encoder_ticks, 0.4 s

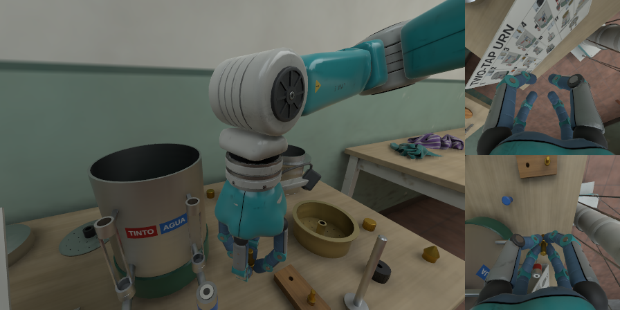R joints 69 49 -82 132 -108 82 151, 292 -154 180, 0 0 -100, -60 80 0, 7, tips 0 -10 122, 12 0 123, 0 11 123, -9 0 123. L joints 60 88 -49 125 -80 91 -43, 354 354 332, 0 -1 -100, -10 -100 1, 30, tips 0 22 123, 22 0 123, 0 -22 123, -22 0 123. Torso joints 505. Base. Camera 156 -47 398, 80 -48 -35, -51 -86 0
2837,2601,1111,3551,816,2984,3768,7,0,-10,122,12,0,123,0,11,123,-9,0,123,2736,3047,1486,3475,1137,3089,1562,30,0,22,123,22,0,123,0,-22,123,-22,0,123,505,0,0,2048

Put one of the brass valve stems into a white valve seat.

2871,2489,1133,3457,847,3010,3790,0,0,17,101,-26,0,88,0,-27,87,28,0,87,2736,3047,1486,3475,1138,3089,1563,30,0,22,123,22,0,123,0,-22,123,-22,0,123,505,0,0,2048
